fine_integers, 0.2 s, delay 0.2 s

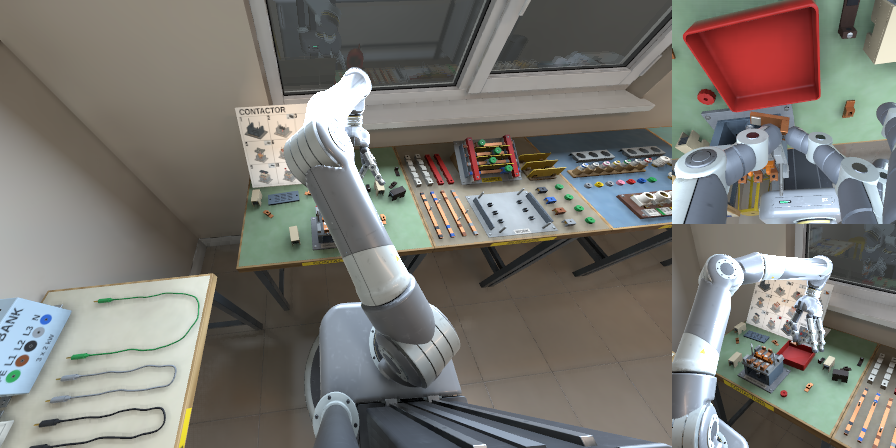R 598 60 126, -44 1 -90, -13 -99 5, 2, tips 0 -14 176, 30 96 176, 0 11 178, -30 105 172. Base. Head -3 56. Camera 11 152 702, 56 -3 -83, -6 -100 0
59792,6019,12635,30318,-2172,-7128,231,0,-1442,17571,3034,9560,17626,0,1119,17770,-3034,10502,17222,0,0,0,-598,9739

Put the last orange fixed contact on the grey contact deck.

57337,7293,13284,27492,8646,-6262,0,0,-632,17249,3034,9601,17614,0,-249,17215,-3034,10813,17010,2,0,-5,-596,9734
